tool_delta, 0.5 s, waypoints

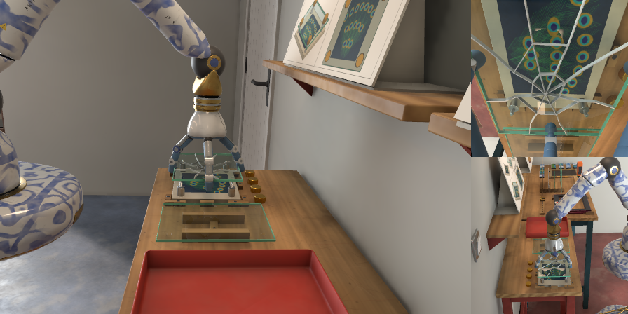R -52 298 834, 1 100 -6, 93 -3 -37, 142, tips 0 -87 142, 74 57 138, -62 38 145. Base. Camera 342, 2 29 96, 100 -6 0

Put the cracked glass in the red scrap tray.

R456530473500501485495t500536507i470466512m509493502 B500500500
